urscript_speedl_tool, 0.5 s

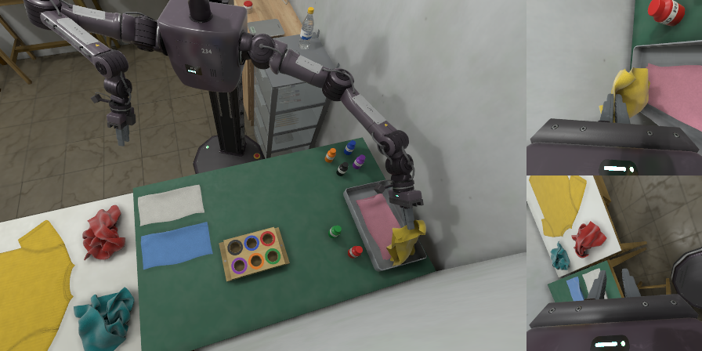R -508 835 580, -18 87 -47, 5 48 87, 28. L 519 831 255, 21 50 -84, -6 87 50, 3. Base. Camera 996, 3 89 46, 100 -3 0

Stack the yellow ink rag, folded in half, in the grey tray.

speedl(in_tool([0.000, 0.000, 0.000, 0.00, 0.00, 0.00]), a=5) # right
rq_move(189) # right
speedl(in_tool([0.005, 0.069, -0.022, -0.24, 0.02, -0.01]), a=5) # left
rq_move(255) # left
set_base([0.000, 0.000, 0.000])
